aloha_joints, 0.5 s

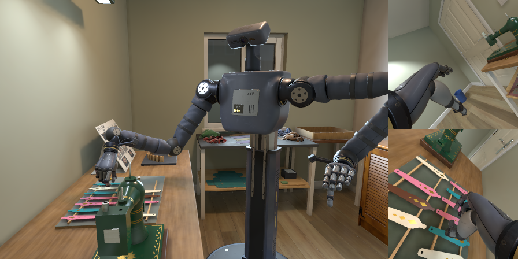R joints 21 22 19 84 42 -89 -52, 546 -399 70, 0 -3 -100, 81 58 -2, 17, tips 17 25 106, 17 69 108, 6 44 74, -9 41 65, -21 39 59. L joints -13 98 -66 132 -77 -77 144, 337 379 153, 72 0 -70, -70 0 -72, 96, tips 15 12 123, 21 -106 124, 4 -106 125, -13 -107 122, -28 -104 102. Torso joints 711. Base. Camera 1126 480 459, -79 -60 -16, -60 80 -1
[-0.235, 1.712, -1.146, 2.307, -1.343, -1.351, 2.522, 1.00, 0.015, 0.012, 0.123, 0.021, -0.106, 0.124, 0.004, -0.106, 0.125, -0.013, -0.107, 0.122, -0.028, -0.104, 0.102, 0.366, 0.386, 0.331, 1.463, 0.738, -1.549, -0.912, 0.18, 0.017, 0.025, 0.106, 0.017, 0.069, 0.108, 0.006, 0.044, 0.074, -0.009, 0.041, 0.065, -0.021, 0.039, 0.059, 0.711, 0.000, 0.000, 0.000]

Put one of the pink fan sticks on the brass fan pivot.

[-0.235, 1.712, -1.147, 2.308, -1.344, -1.352, 2.522, 1.00, 0.015, 0.012, 0.123, 0.021, -0.106, 0.124, 0.004, -0.106, 0.125, -0.013, -0.107, 0.122, -0.028, -0.104, 0.102, 0.564, 0.353, 0.206, 1.132, 0.714, -1.427, -1.013, 0.18, 0.017, 0.024, 0.106, 0.017, 0.069, 0.108, 0.006, 0.044, 0.073, -0.009, 0.041, 0.066, -0.021, 0.039, 0.058, 0.711, 0.000, 0.000, 0.000]
